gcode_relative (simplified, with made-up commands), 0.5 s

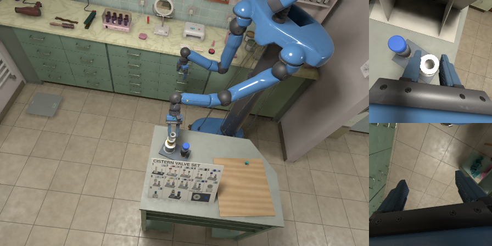R 336 -390 935, 0 0 -100, 0 100 0, 94. L 720 149 1075, 28 55 -78, 89 -45 0, 37. Base. Camera 1170 714 2287, -38 -41 -83, -86 49 15

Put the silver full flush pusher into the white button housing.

T2 G91 G1 X2.2 Y-2.5 Z-8.9 A0.0 B0.0 C0.0 S0.2
